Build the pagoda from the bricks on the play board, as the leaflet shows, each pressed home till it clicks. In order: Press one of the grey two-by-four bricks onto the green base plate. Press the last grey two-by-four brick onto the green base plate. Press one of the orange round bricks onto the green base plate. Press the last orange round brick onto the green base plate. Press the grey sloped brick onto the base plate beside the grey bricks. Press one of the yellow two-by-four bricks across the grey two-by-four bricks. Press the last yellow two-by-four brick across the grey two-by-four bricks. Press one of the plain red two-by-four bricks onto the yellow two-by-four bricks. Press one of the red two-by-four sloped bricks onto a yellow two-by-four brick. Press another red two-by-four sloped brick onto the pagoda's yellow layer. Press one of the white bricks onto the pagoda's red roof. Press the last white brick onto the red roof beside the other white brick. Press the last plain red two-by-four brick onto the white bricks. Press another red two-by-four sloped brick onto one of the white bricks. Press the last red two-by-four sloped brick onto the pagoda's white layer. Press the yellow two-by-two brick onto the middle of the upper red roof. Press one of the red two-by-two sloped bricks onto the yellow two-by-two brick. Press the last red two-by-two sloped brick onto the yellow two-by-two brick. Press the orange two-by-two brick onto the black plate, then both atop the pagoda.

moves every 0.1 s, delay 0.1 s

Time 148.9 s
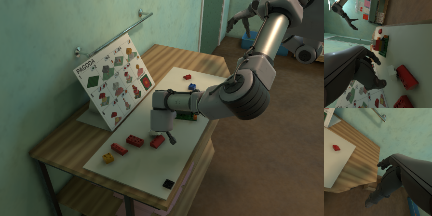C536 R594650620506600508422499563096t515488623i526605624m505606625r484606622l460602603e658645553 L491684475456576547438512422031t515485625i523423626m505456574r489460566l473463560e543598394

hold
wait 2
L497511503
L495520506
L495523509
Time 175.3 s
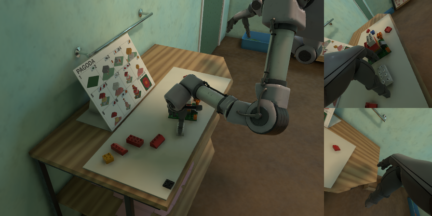C536 R594650620506600508422499563096t515488623i526605624m505606625r484606622l460602603e658645553 L514694487500600500490500400091t515507624i525403625m505400625r489460566l473462559e568628411

L500500500t500495500m500505500
Lt500494501i500504500
Lt500498500i500500501
Li500499500
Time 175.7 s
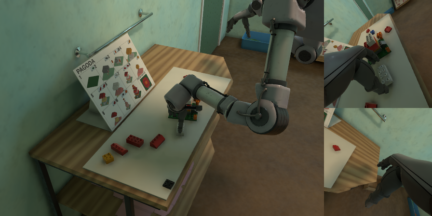C536 R594650620505600508422499563096t515488623i526605624m505606625r484606622l460602603e658645553 L514694487500600500490500400078t515499625i525408625m505406625r489460566l473462559e568628411

hold
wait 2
L500509500t500497500i500503500m500502500
L501517500500499500500t500494500i499506500m500505500
L501518501t500494500i499506500m500505500
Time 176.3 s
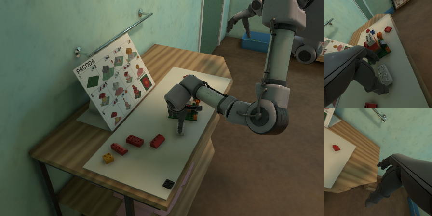C536 R594650620505600508422499563096t515488623i526605624m505606625r484606622l460602603e658645553 L514695487500600500490500400078t515500624i525407625m505407625r489460566l473462559e568628412

L500511501t500494500i499506500m500505500
L499505500t500494500i499506500m500505500
Lt500495500i499506500m500505500
Lt500499500i500501500m500505500
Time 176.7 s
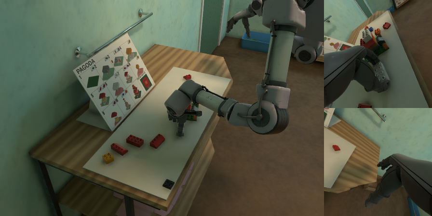C536 R594650620506600508422499563096t515488623i526605624m505606625r484606622l460602603e658645553 L514700487500600500491500400063t515492624i524415625m505413625r489460566l473462559e570631415

Lm500505500
Lt500492500i500503500m500502499
Lt501478498i499510499m500507498r500500498l500500498
Lt502467494i499516498m500513497r500500497
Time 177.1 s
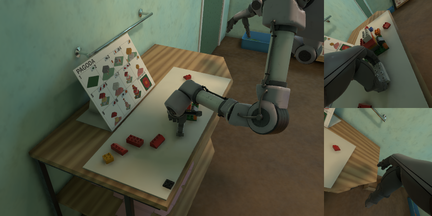C536 R594650620505600508422499563096t515488623i526605624m505606625r484606622l460602603e658645553 L514700487500600500491500400060t515491624i524416625m505416625r489460566l473462559e570631415

Lt503466493i499517498m500516497l500500497
Lt503465493i498519498m500518497r500500497
L500498500r500500497l500500498
L500495500l500500498
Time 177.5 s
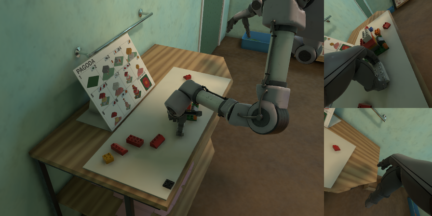C536 R594650620506600508422499563096t515488623i526605624m505606625r484606622l460602603e658645553 L514700487500600500491500400058t514489624i524417625m505417625r489460562l473462556e570631415

L500486500t504465492m500517496r500500497l500500498
L500475502
L500462510500501500500r500499497l500499498
L500453521
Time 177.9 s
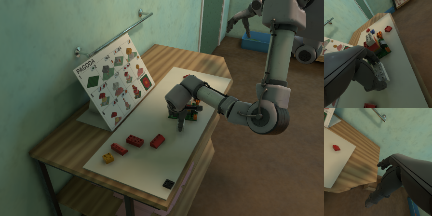C536 R594650620505600508422499563096t515488623i526605624m505606625r484606622l460602603e658645553 L514693488500600500491500400057t514489624i524417625m505417625r489460558l473462554e569629412

L501452532500502500500
L501459540500502500500r500499499l500499499
L502470548500503499500
L502481552500503499500
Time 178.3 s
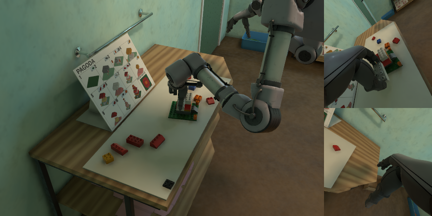C536 R594650620506600508422499563096t515488623i526605624m505606625r484606622l460602603e658645553 L514675501499600500488500401057t514489624i524417625m505417625r488458557l473461552e566632418

L502495550500503500500r500499499l500499499
L502507542499503500500
L502513530
L501513518500501500500
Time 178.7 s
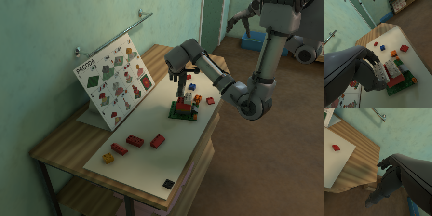C536 R594650621506599508422499563096t515488623i526605624m505606625r484606622l460602603e657645553 L515674521500600500484500401057t514489624i524417625m505417625r488457556l472460551e572644451

L500508507
hold
hold
L500500500
Lt505465492
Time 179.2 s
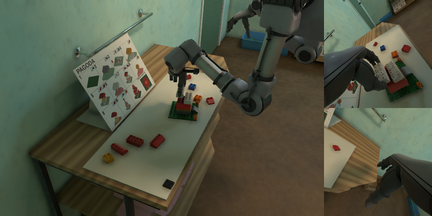C536 R594650620506600508422499563096t515488623i526605624m505606625r484606622l460602603e658645553 L515677524500600500484500401057t514489624i524417625m505417625r488457555l472460551e574645458

hold
hold
L500508499
L500515498501500499500
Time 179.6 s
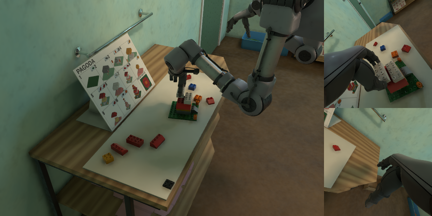C536 R594650620505600508422499563096t515488623i526605624m505606625r484606622l460602603e658645553 L515677524500600500484500401057t515489624i524417625m505417625r488457555l472460551e574645458

L501515498
L501509499
L502505500
L501504500
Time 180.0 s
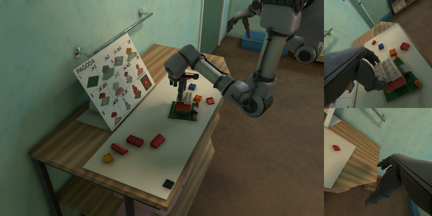C536 R594650620506600508422499563096t515488623i526605624m505606625r484606622l460602603e658645553 L515682523501600501484501401057t515489624i524417625m505417625r488457555l472460551e575645456

L501503499
L500503499
hold
hold
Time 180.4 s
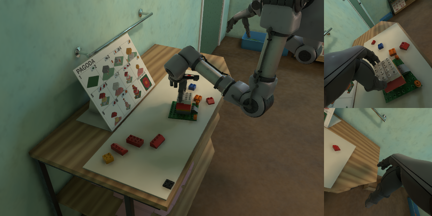C536 R594650620505600508422499563096t515488623i526605624m505606625r484606622l460602603e658645553 L516683523501600501484501401057t515489624i524417625m505417625r488457555l472460551e575645456

L500501500
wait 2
L501504499500500499500
L501506499
L502509498
L503511498
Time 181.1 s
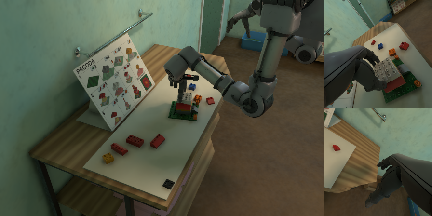C536 R594650620505600508422499563096t515488623i526605624m505606625r484606622l460602603e658645553 L516683523501600501483501401057t515489624i524417625m505417625r488457555l472460551e575645456

L503512497499500499500t502465493
L503514497
hold
hold
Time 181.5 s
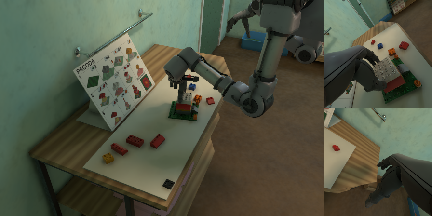C536 R594650621505600508422499563096t515488623i526605624m505606625r484606622l460602603e658645553 L516684523502600501483502401057t514490624i524417625m505417625r488457555l472460551e575645456

hold
L502508497t501482498i499509499m500508499
L501505498t501500500i500500501m500501500
L501503499500500500500t500501500i500499500m500500501
L500501499m500499500
L500499500t500501500
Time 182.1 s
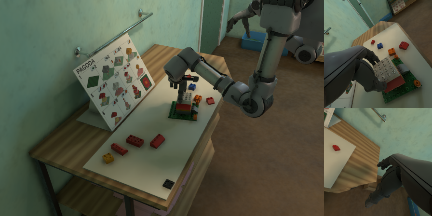C536 R594650621505600508422499563096t515488623i526605624m505606625r484606622l460602603e658645553 L516685523502600501483501401061t514491624i524415626m505416625r488457555l472460551e575645456

L499497500i500499500
L500495501t500504500i500496500m500496500r500500501
L499492500t501508500i501492500m500492500r500502505l500501504
L498484498500499500500t501509500i501490500m500490500r500503506l501503505
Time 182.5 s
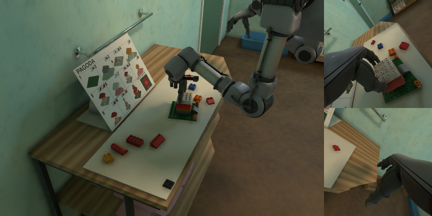C536 R594649620505600508422499563096t515488623i526605624m505606625r484606622l460602603e658645553 L516684523502600501483501401064t514493624i524414625m505414625r488457556l472460551e575645456

L494477494500496500500t501505500i501494500m500494500r500502507l501502506
L482477480500487500500i500499500m500498500r500500505l500501504
L469483465499478500500m500501500r500500504l500500503
L462495456499473500500t500499500l500500502
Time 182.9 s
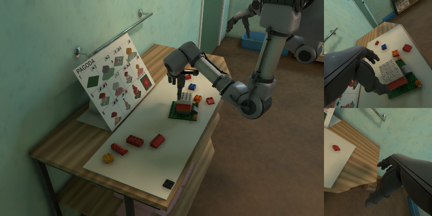C536 R594649621505600508422499563096t515488623i526605624m505606625r484606622l460602603e658645553 L512676520501600501492501400081t515501624i525405625m505405625r489460564l473462557e571644450

L460506456500471501500
L460512456500470501500
L461513456500471501500
L459514455500470501500
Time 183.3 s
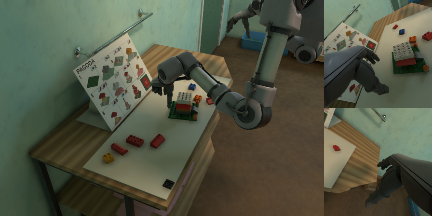C536 R594650620505600508422499563096t515488623i526605624m505606625r484606622l460602603e658645554 L496676502501600501532500405079t515500624i525406625m505406625r489460566l473462559e563635425

L459516454499470501500
L460518456499471501500
L461521457499471501500
L467522463499475501500
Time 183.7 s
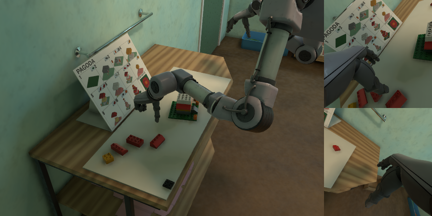C536 R594650620505600508422499563096t515488623i526605624m505606625r484606622l460602603e658645554 L480682483501600500568500427079t515500624i525406625m505406625r489460566l473462559e558627413

L473523469499480501500
L482523480500487501500
L490521489500492501500
L497513495
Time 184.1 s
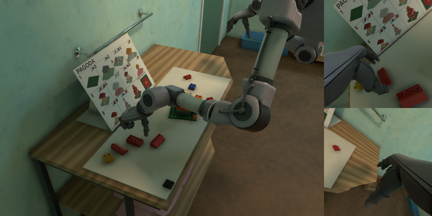C536 R594650620505600508422499563096t515488623i526605624m505606625r484606622l460602603e658645553 L468691470500600501586500449079t515500624i525406625m505406625r489460566l473462559e556627414

L500505498499499500500
hold
hold
hold
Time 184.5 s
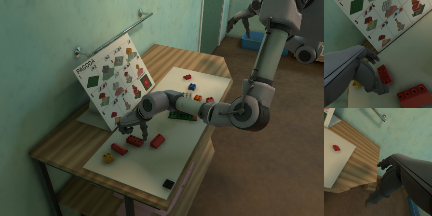C536 R594650620505600508422499563096t515488623i526605624m505606625r484606622l460602603e658645553 L467694469500600500588500452079t515500624i525406625m505406625r489460566l473462559e557628416

hold
hold
L500510501t500495500i500504500m500504500
L500518501t500493500i500505500m500505500
L501518501t500493500i500505500m500505500
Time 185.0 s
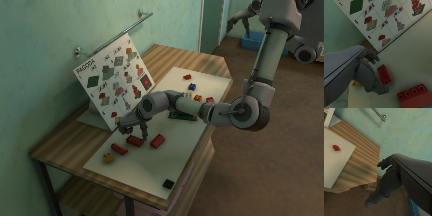C536 R594650620505600508422499563096t515488623i526605624m505606625r484606622l460602603e658645553 L467695469500600500587500452077t515499624i525407625m505407625r489460566l473462559e557629417

L501511500t500494500i500505500m500505500
L500505499t500494500i500505500m500505500
L500502500t500495500i500505500m500505500
Lt499500500i500505500m500505500
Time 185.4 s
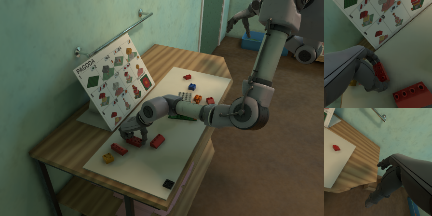C536 R594650620506600508422499563096t515488623i526605624m505606625r484606622l460602603e658645553 L467700469500600500587500452062t515491624i524414625m505414625r489460566l473462559e558631420

Lt500493500i500503500m500503500
Lt501479498i499508500m500508499r500499498l500500498
Lt503466494i499514499m500513497r500500497
Lt503465493i499516499m500515497r500500497l500500497
Lt503465492i499518498m500517496r500500497
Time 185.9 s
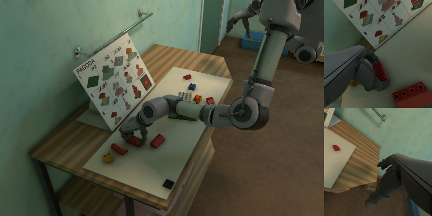C536 R594650620506600508422499563096t515488623i526605624m505606625r484606622l460602603e658645553 L468701469500600500588500452058t515489624i524416625m505416625r489460564l473462558e558631420

Lr500500497l500500498
Lr500500497l500500498
L499499500r500499497l500500498
L499497500
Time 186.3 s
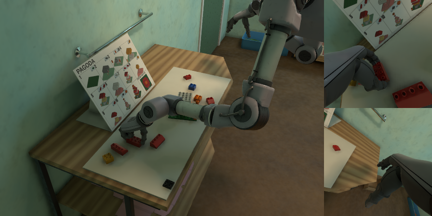C536 R594650620506600508422499563096t515488623i526605624m505606625r484606622l460602603e658645553 L468701469500600500588500452058t515488624i524416625m505416625r489460560l473462555e558631420

L500490501r500499498l500499498
L502480501
L510470508500506500500r500499498l500499498
L522464521500515500500
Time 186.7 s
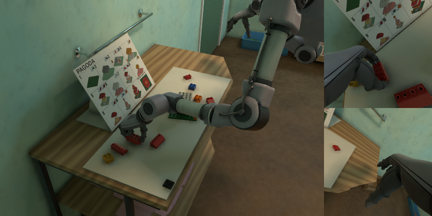C536 R594650621505600508422499563096t515488623i526605624m505606625r484606622l460602603e658645553 L468696469500600500588500452058t515488624i524416625m505416625r488458557l473462553e558630418

L533465534500523500500
L539471540500526500500t504466492r500499499l500499499
L542476543500528499500
L542479543500529499500
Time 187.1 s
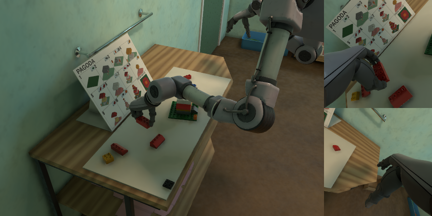C536 R594650620506600508422499563096t515488623i526605624m505606625r484606622l460602603e658645553 L479682481499600499571500429057t515488624i524416625m505416625r488457556l472461551e559627412

L543481544500530499500
L543483544500530499500
L545485546501530499500
L545488546501530499500
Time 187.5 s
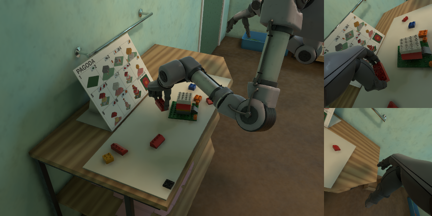C536 R594650620506600508422499563096t515488623i526605624m505606625r484606622l460602603e657645553 L497675499499600499537499407058t515488624i524416625m505416625r488457555l472460551e564634422

L541494543500528499500
L536501538500525499500
L529507531500521499500
L521511521500515499500
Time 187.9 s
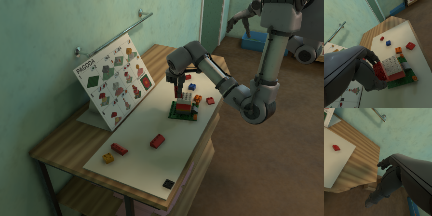C536 R594649621506599508422499563096t515488623i526605624m505606625r484606622l460602603e657645553 L514672516499600500498500400058t515488624i524416625m505416625r488457555l472460551e574644447

L512509513500508499500
hold
L501501501500501500500
hold
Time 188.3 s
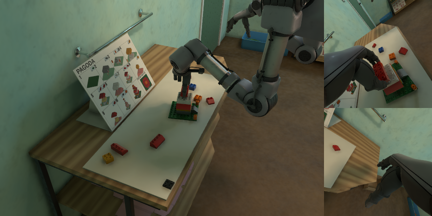C536 R594650620506600508422499563096t515488623i526605624m505606625r484606622l460602603e658645553 L520675522500600500484500401058t515488624i524416625m505416625r488457555l472460551e579645457

L500500500
hold
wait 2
L500505499499500499500
L501509499499501499500
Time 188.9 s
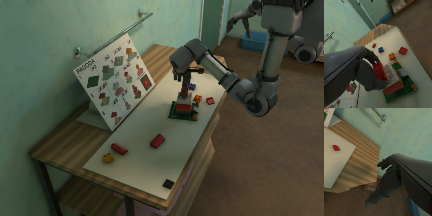C536 R594650620505600508422499563096t515488623i526605624m505606625r484606622l460602603e658645553 L519675522499600500484500401058t515488624i524416625m505416625r488457555l472460551e579645458

L501509499
L500505499
L500503500
L500502500
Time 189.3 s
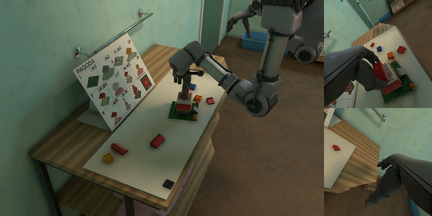C536 R594650620506600508422499563096t515488623i526605624m505606625r484606622l460602603e658645553 L520678522500600499483499401058t515488624i524416625m505416625r488457555l472460551e579645457

hold
hold
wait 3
L500503499500500499500
L501506499
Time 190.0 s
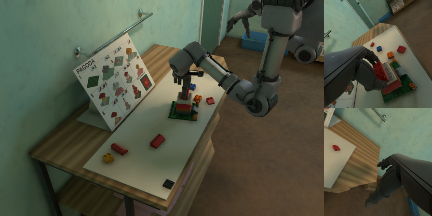C536 R594650620505600508422499563096t515488623i526605624m505606625r484606622l460602603e658645553 L520679522500600499483499401057t515488624i524416625m505416625r488457555l472460551e579645457

L501508498499500498500
L502510498
L502512497
L503513497
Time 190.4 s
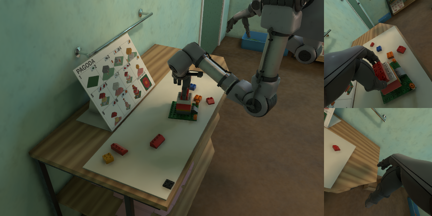C536 R594649621505600508422499563096t515488623i526605624m505606625r484606622l460602603e658645553 L520679522502600499483499401057t515488624i524416625m505416624r488457555l472460551e578645457

L503511497
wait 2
L502507498t501482498i499509500m500508499
L502505498t501500500i500500501m500501500
L501503499t500501500i500499500m500499500
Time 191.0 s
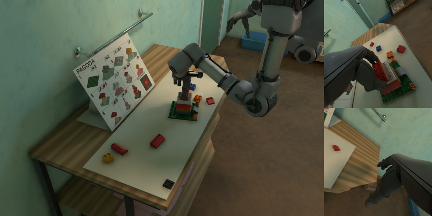C536 R594650621505600508422499563096t515488623i526605624m505606625r484606622l460602603e658645553 L520680522502600499483499401058t515489624i524416625m505416624r488457555l472460551e578645457

L500501499500500500500
L500498500t500501500i500500499
L499497500i500499500m500499500
L499495501t500504500i500496500m500496500r500500501
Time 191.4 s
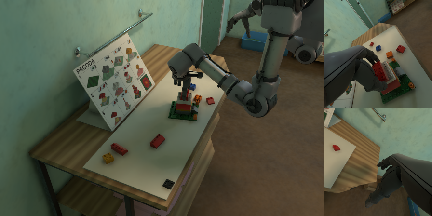C536 R594650620506600508422499563096t515488623i526605624m505606625r484606622l460602603e658645553 L520680522502600499483499401062t515491624i524414625m505414624r488457555l472460551e578645457

L499492500t500509500i501492500m500491500r500502505l500501504
L499484499500499500500t500510500i501490500m500489501r500501505l501502505
L495478495500498500500t500509500i501492500m500491501r500501505l500502506
L482476483500492500500t500504500i500497500m500496500r500501505l500501505
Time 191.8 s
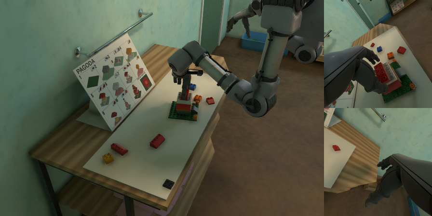C536 R594649620505600508422499563096t515488623i526605624m505606625r484606622l460602603e658645553 L520677522502600499483499401078t515499624i525406625m505405625r488458559l473462554e577645457

L468480470500486500500i500501500m500501500r500501505
L461493462500482500500r500501504
L459505460500481500500m500502500
L460511461501481501500
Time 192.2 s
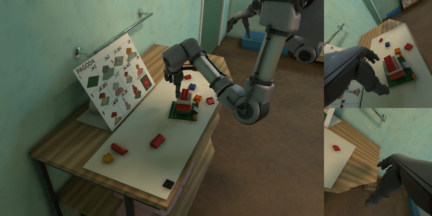C536 R594650620505600508422499563096t515488623i526605624m505606625r484606622l460602603e658645554 L508669511502600499501499400085t515503624i525403625m505403625r489459565l473463559e565640437

L458512461501481501500
L458512459500481501500
L458512460500481501500
L458514460500480501500
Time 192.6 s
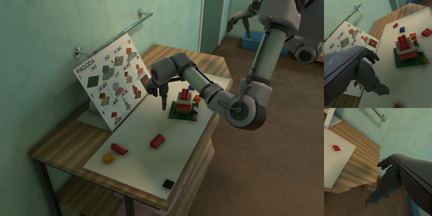C536 R594650620505600508422499563096t515488623i526605624m505606625r484606622l460602603e658645554 L491673495502600500527499404084t515503624i525404625m505404625r489460566l473462559e554627415

L457515460500480501500
L459515460500481501500
L459516460500481501500
L460519461499481501500
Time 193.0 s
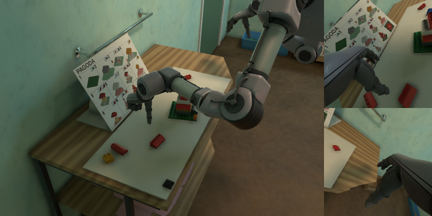C536 R594650620505600508422499563096t515488623i526605624m505606625r484606622l460602603e658645554 L474679478501600500553500415084t515503624i525404625m505404625r489460566l473462559e547617407

L461521463499481501500
L466523467499484501500
L472523473499487501500
L482522483499491501500
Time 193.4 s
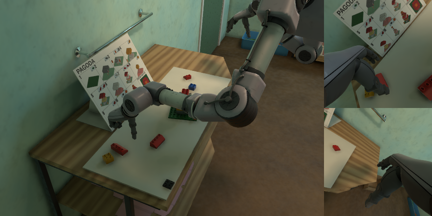C536 R594650620505600508422499563096t515488623i526605624m505606625r484606622l460602603e658645553 L458686463501600500573499431084t515503624i525404625m505404625r489460566l473462559e544617409

L491521490500495501500
L497514496
hold
hold
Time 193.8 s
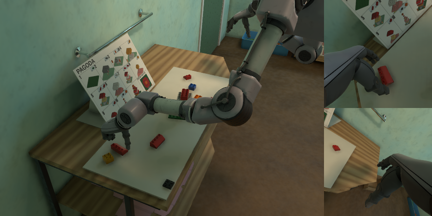C536 R594650620506600508422499563096t515488623i526605624m505606625r484606622l460602603e658645553 L453694458501600501578500438084t515503624i525404625m505404625r489460566l473462559e543621414

hold
hold
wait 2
L501512500t500495500i500504500m500504500
L501522500t500494500i500505500m500505500
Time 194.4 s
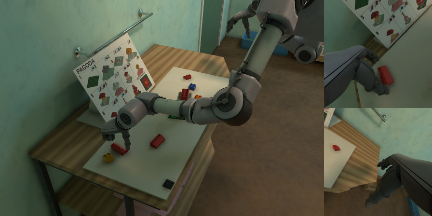C536 R594650620505600508422499563096t515488623i526605624m505606625r484606622l460602603e658645553 L453694458500600500578500438084t515503624i525404625m505404625r489460566l473463559e543621414

L501521501t500494500i500505500m500505500
L500511501t500494500i500505500m500505500
L500505500t500494500i499505500m500505500
Lt500494500i500505500m500505500
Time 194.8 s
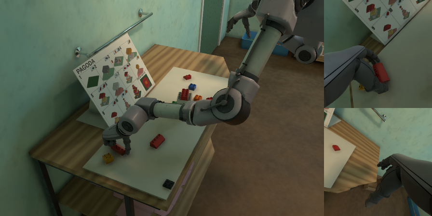C536 R594650621506600508422499563096t515488623i526605624m505606625r484606622l460602603e658645553 L453701458500600500578500438071t515496624i524410625m505410625r489460566l473462559e544625419

Lt500495500i500505500m500505500
Lt500495500i500505500m500505500
Lt499500500i500501500m500501500
Lt500488499i500505500m500505499r500500499l500500499
